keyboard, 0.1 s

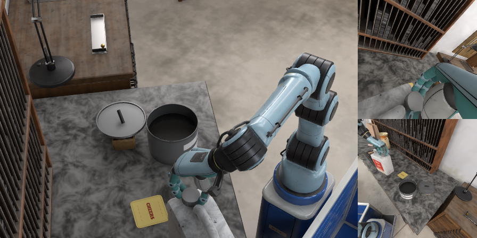R 12 1117 799, 0 100 0, -86 0 51, 38, tips 18 27 148, 29 82 149, 7 83 148, -11 48 76, -25 47 68. Camera 1378, -1 72 69, 100 2 0

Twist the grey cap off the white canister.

> d1 f1 q2 x15 thumb -1 -5 3 index 0 1 1 middle 0 2 1 ring 0 0 -1 little 0 0 -1
